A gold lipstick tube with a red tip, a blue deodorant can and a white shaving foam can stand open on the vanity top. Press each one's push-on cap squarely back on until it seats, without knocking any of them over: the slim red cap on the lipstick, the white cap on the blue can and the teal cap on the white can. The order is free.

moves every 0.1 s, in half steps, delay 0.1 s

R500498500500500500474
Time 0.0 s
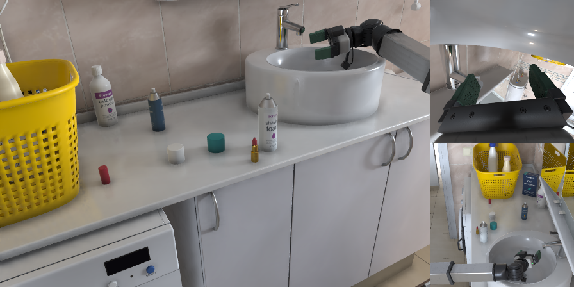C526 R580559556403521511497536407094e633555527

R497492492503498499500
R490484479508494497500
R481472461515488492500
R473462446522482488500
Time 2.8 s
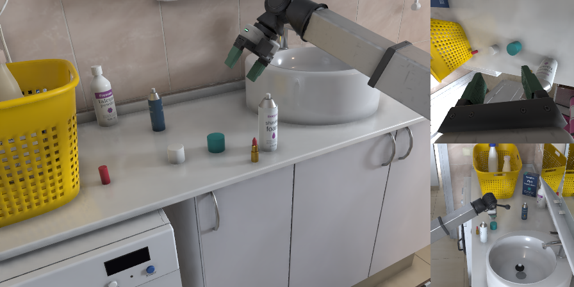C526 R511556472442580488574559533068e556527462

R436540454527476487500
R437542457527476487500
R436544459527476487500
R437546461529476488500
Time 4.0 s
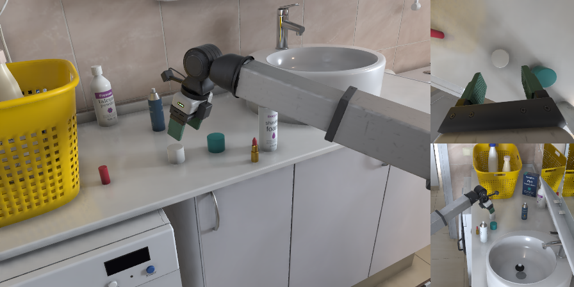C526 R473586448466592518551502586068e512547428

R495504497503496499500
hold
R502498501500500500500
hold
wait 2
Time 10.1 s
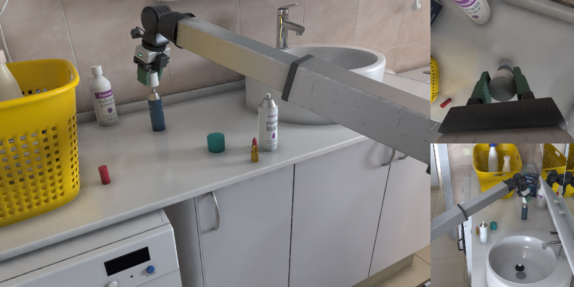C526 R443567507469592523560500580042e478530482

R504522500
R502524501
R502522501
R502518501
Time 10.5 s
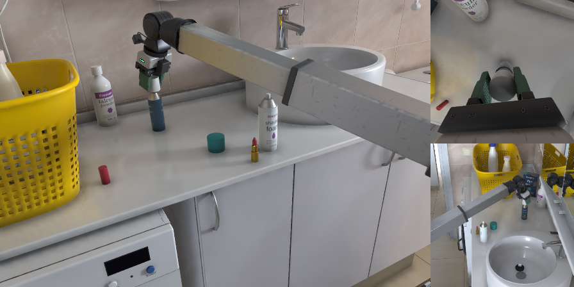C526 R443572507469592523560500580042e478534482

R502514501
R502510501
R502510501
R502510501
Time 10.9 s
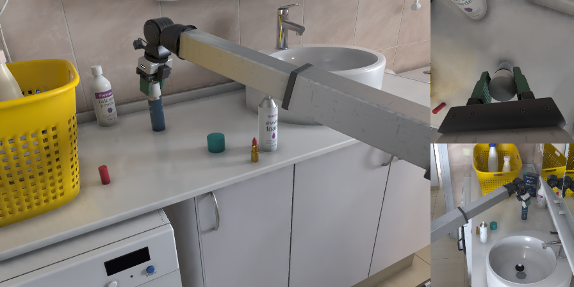C526 R443576507469592523560500580042e478537482

R502510501
R502508501
R501512503
R501514503
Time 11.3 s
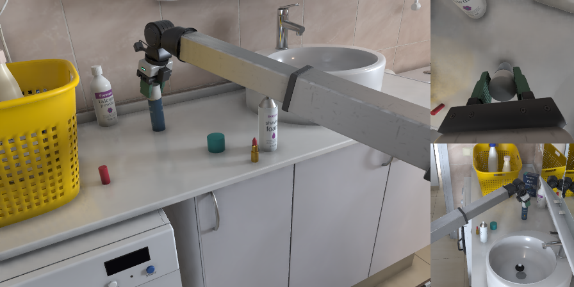C526 R443577507469592524560500580042e478539482

R501514503
hold
hold
R501506503
R501500503500500500526
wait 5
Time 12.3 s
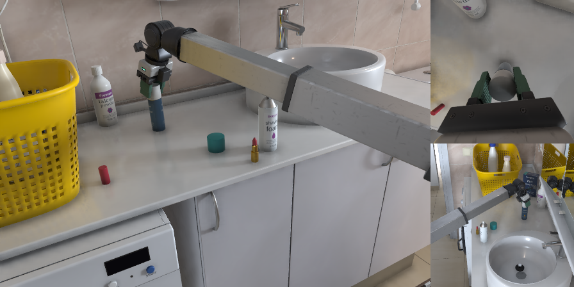C526 R443577507469592523560500580042e478539482

R502496501
hold
hold
hold
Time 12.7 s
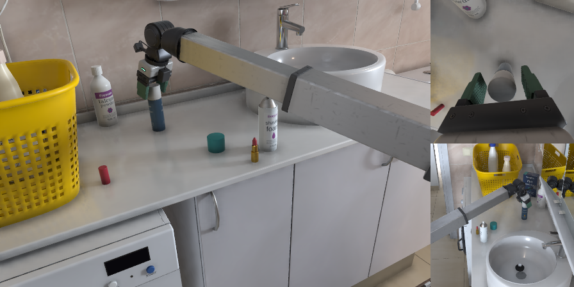C526 R443577507469592524560500580068e478539482

R506484496
R510468489500498500500
R515446474500492500500
R518434455501484503500
R516436432500478504500
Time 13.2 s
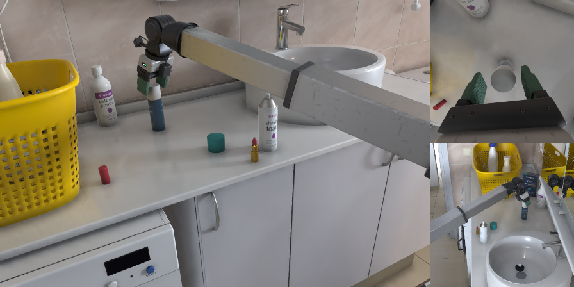C526 R445572505468592523558500581068e480534480

R511450411500474504500
R500472397500474504500
R493492394502474505477
R485508392502476505500
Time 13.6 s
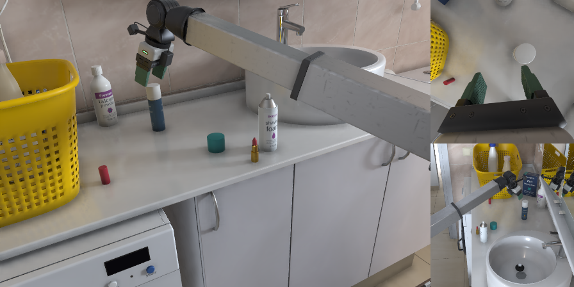C526 R447562487462591517543501590068e485526466

R482518394500476504500
R478528397500474504500
R478536402500474504500
R475544402500474504500
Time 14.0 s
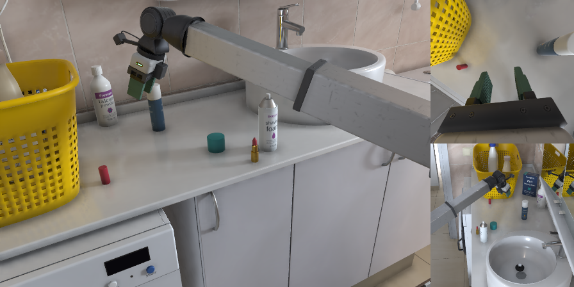C526 R443566465457590511527501596045e485530448

R473548408500476504500
R470552409502474505500
R471554416502474505500
R470556422500476504500
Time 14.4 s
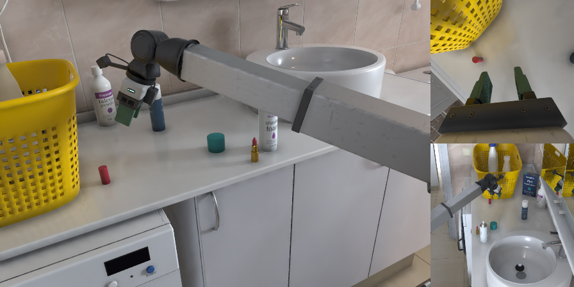C526 R438576445453588504509500600045e483540433

R471554434500480504500
R477544448499486502500
R484534465499492502500
R489518481
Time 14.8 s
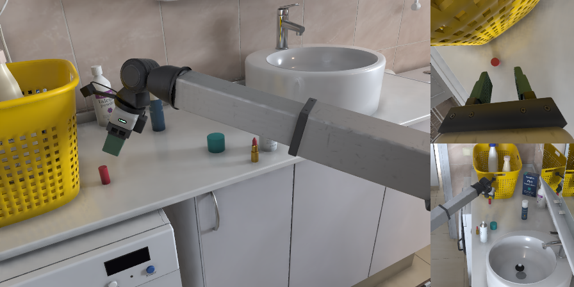C526 R432588431451587497494500600045e479551423

R496508491500498500500
R499502497
hold
hold
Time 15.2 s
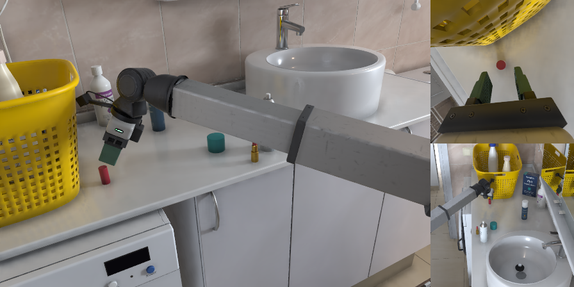C526 R430591428451587496492500600045e477554421

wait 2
R496506500
R487518498
R479532498
R476540499501502503500
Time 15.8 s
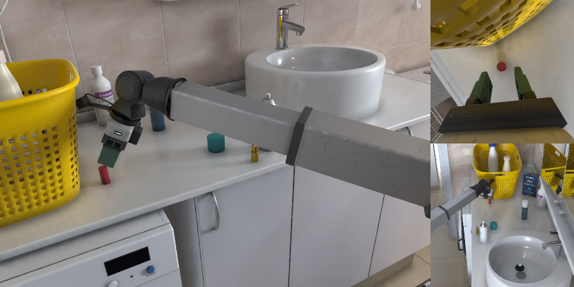C526 R429593428451587496492500600045e476556420

R475540501
R479534501
R484528501
R489518499
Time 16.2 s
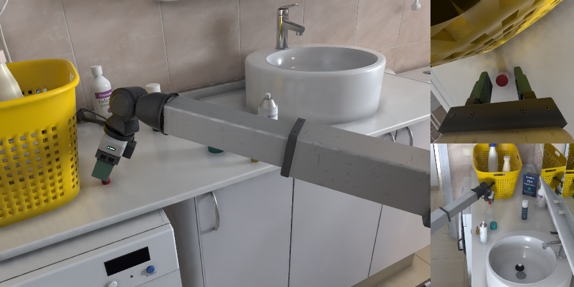C526 R423601427450586497493500600045e471563420

R494508499
R497502501
hold
R502498501500500500460
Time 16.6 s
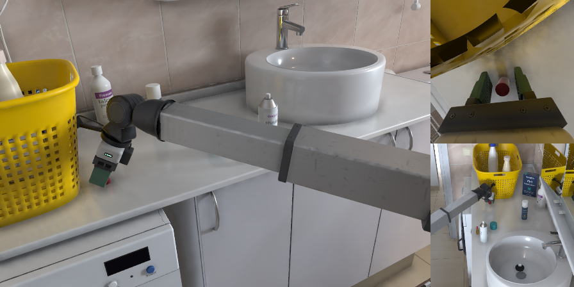C526 R422604427450586497493500600045e470566420

R502498501500500500460
R502498501500500500460
R501496503500500500460
R502496501500500500490
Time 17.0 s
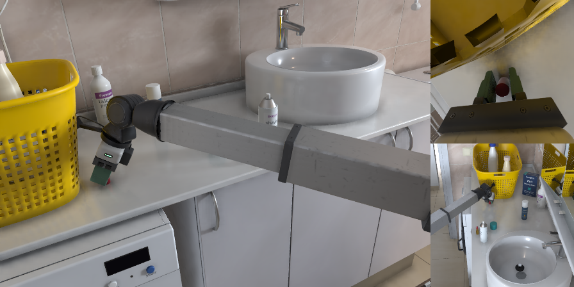C526 R422604427450586497493500600021e470566420

R502496501500500500490
R502498501500500500490
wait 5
R514488503
R530478506500502500500
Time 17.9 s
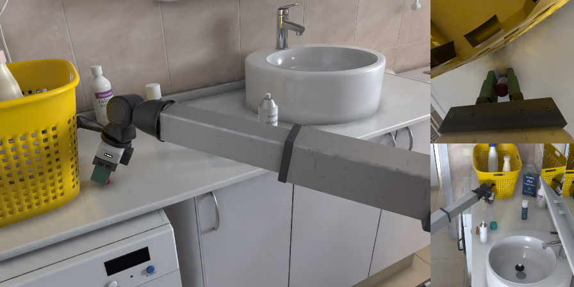C526 R422604427450586497493499600021e469566420

R556470513500512500500
R576466518498524499500
R595466521500532500500
R603466523500536500500
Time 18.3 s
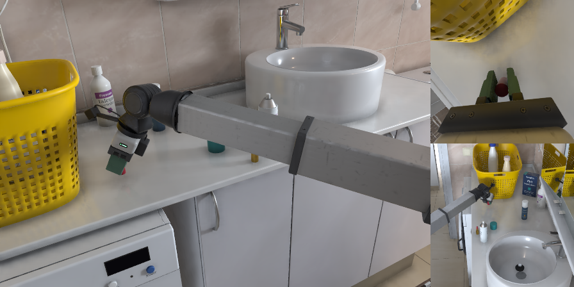C526 R434599430450587502505500600021e479562420

R606468524500536500500
R606470524500536500500
R608472525500536500500
R608472525500536500500
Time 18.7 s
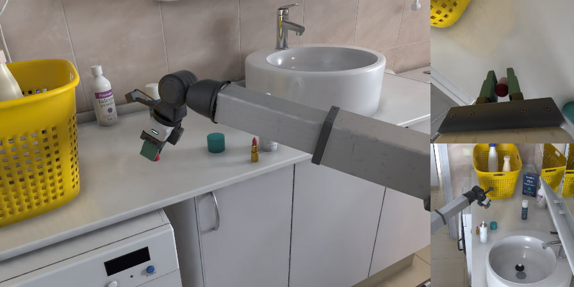C526 R456593435452586515530500595021e499557418

R608472525500536500500
R610476526500538500500
R610476526500538500500
R610478526501536498500
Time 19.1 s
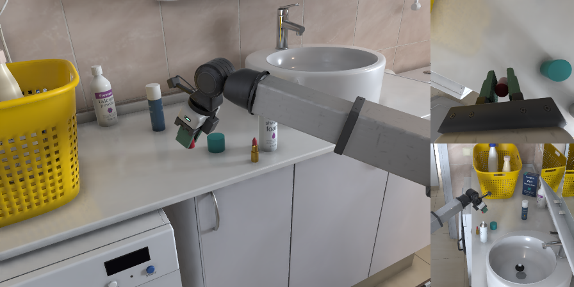C526 R478588440457586527554501584021e518553417

R610480526501536498500
R611482524500536500500
R605484522500534500500
R597490522498532499500
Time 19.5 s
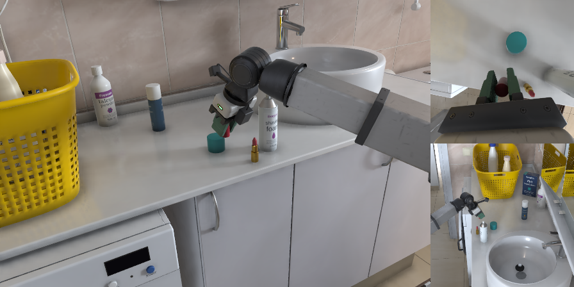C526 R501584446465586537574501568021e536550416

R576498518501522498500
R558502514501512498500
R534504508500506500500
R516502504
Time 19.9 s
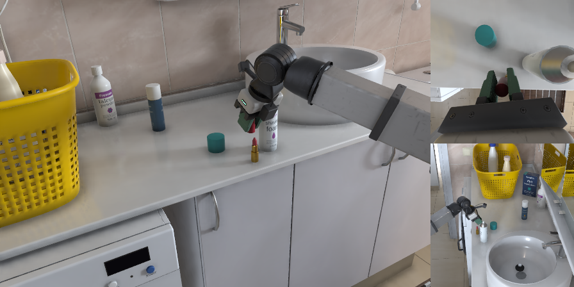C526 R515584449472587541582500557021e549550416

R505500503500500500500
hold
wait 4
R501500498
R501502494
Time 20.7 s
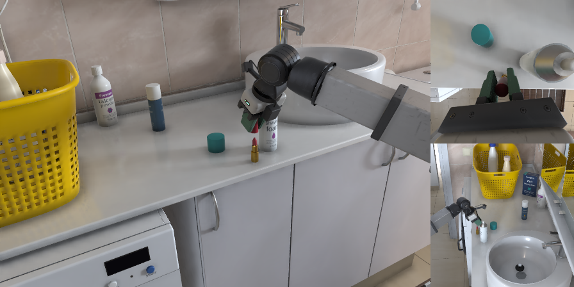C526 R516584449472587541582500557021e550550416

R501504494
R501508494
R502518496
R501528498
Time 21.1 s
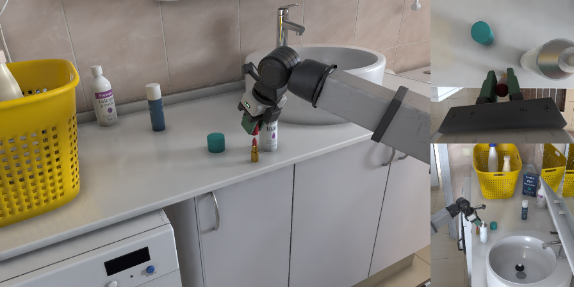C526 R516586448472586541583500557021e551551415

R502532501
R502532501
R502526501
R500522500
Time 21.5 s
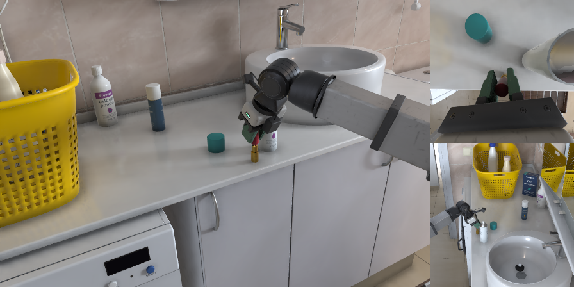C526 R517592448472586541582500557021e551557415

R500518500
R502512501
R501508503
R501508503
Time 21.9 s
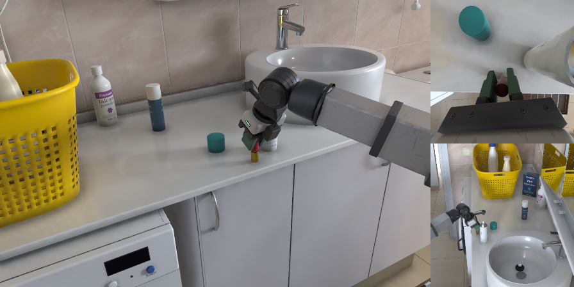C526 R516596448472587541582500557021e551561415

R499508502
R502510501
R500510500
R499512502
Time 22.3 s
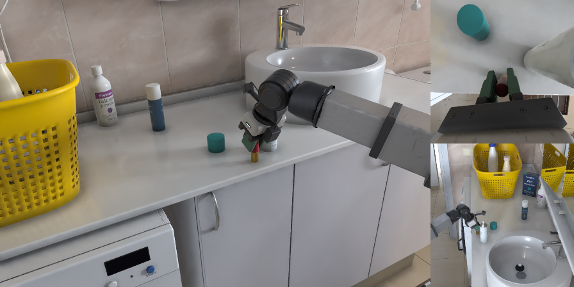C526 R516597448472586542582500557021e551561415

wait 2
R499506502
R499502502498500499524
R501500503
hold
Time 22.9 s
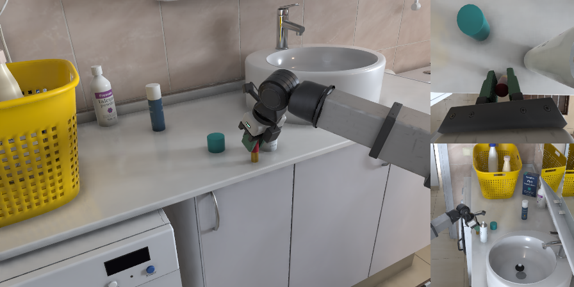C526 R516597448472587541582500557032e551561415

hold
R500498500
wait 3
R501482503
R498462504
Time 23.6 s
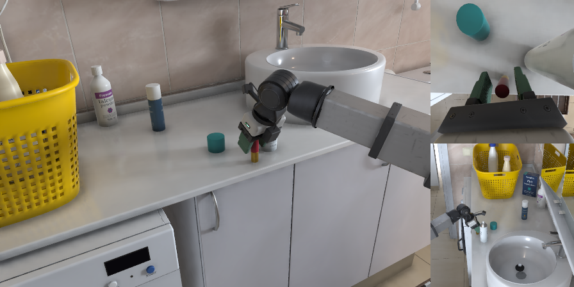C526 R516598448472587541582500557045e551562415

R491440509496498498500
R479432519492494494500
R461440537488492492500
R446462549488494492500
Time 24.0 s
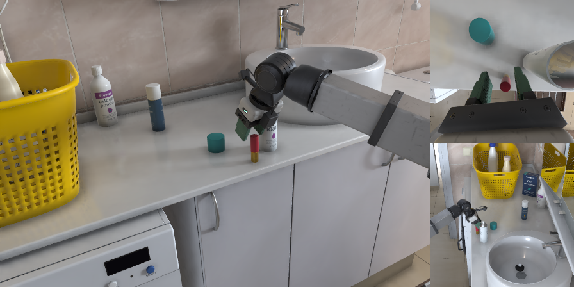C526 R515589449472588539582500557045e548552418

R434492556488494492500
R433516553488494492529
R442530540490494493500
R459532524
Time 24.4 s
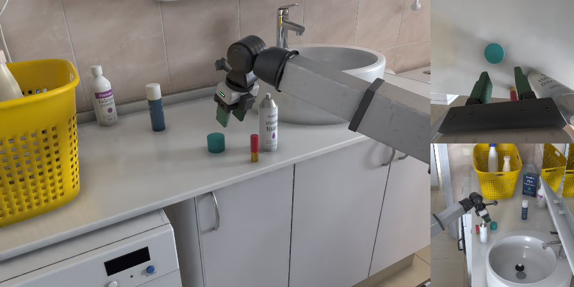C526 R501584460477593529579500562045e533547432

R477522511
R489510504
R497502501
hold
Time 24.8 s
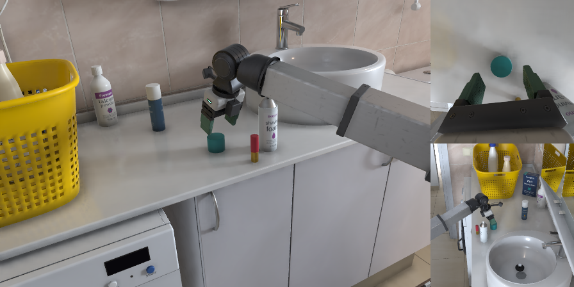C526 R495590463478594527578500563074e526551436

R502498501498500499500
hold
hold
hold
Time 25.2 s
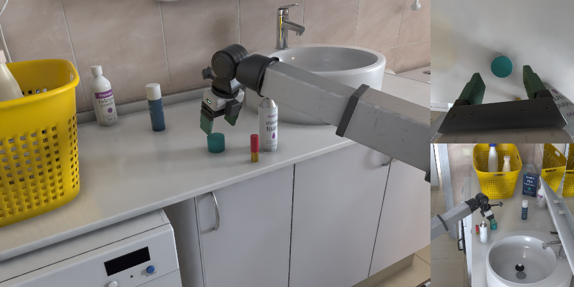C526 R495590463479594527578500563074e526551436

R499510502
R496524504
R493538510
R491544513
R491546513
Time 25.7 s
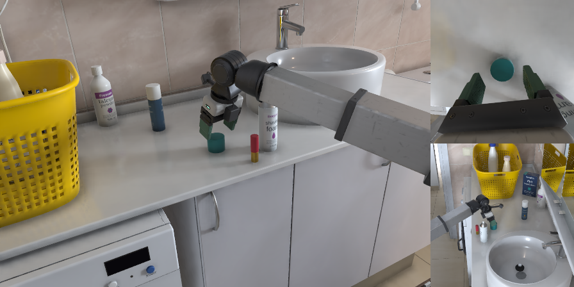C526 R494594463478594527578500563074e525555437

R490540511
R493530510
R496522507
R499512506
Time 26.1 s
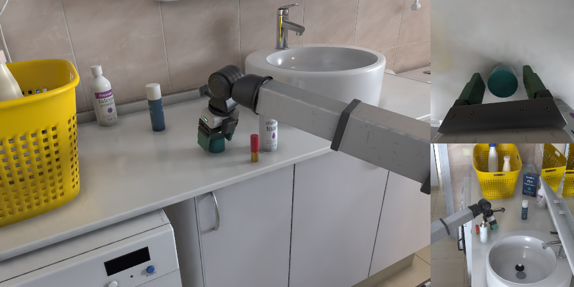C526 R492603466479594527578500563074e523562439

hold
hold
R500498500500500500460
R500498500500500500460
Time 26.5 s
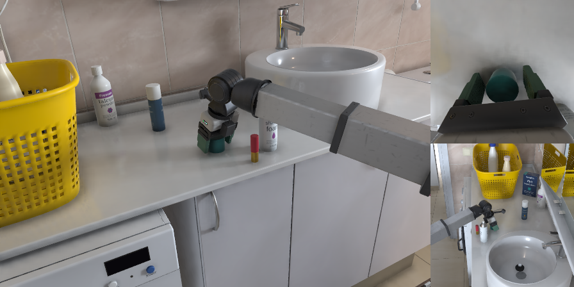C526 R492605466478594527578500563074e523564440

R502498501500500500460
R502498501500500500460
R502498501500500500490
R500498500500500500490
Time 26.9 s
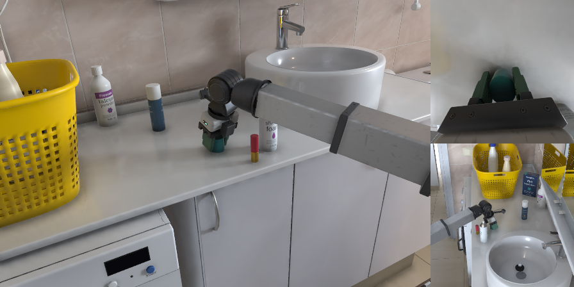C526 R491605466479594527578500563036e523564440

R502498501500500500490
R502498501500500500490
R502498501499500502490
R502498501499500502490
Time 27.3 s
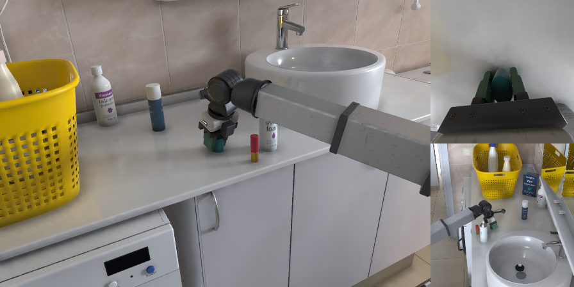C526 R492605466479594527578500563030e523564440

R502498501500500500490
R501498503500500500490
R499498502500500500490
R500498500500500500490
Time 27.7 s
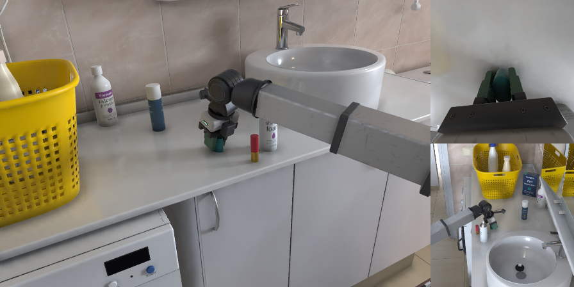C526 R492605466478594527578500563026e523564440

R502498501500500500490
R502498501500500500490
hold
hold
hold
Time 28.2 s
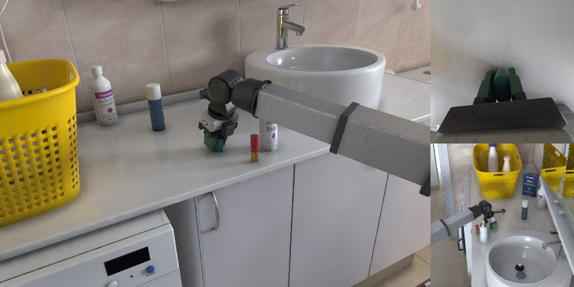C526 R491605466478594527578500563026e523564440

R505482498
R511462492
R518436487500496500500
R524418483500494500500
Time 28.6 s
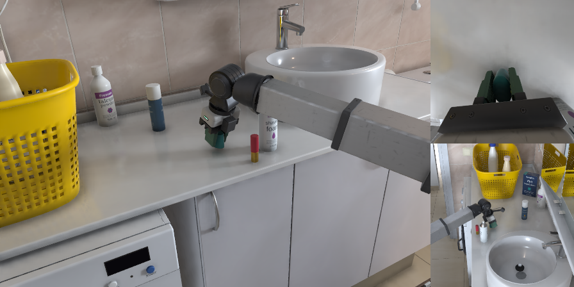C526 R493600465478594527577500563026e524561439

R535402484500492500500
R541396485500490500500
R549396491500490500500
R555398498500492500500
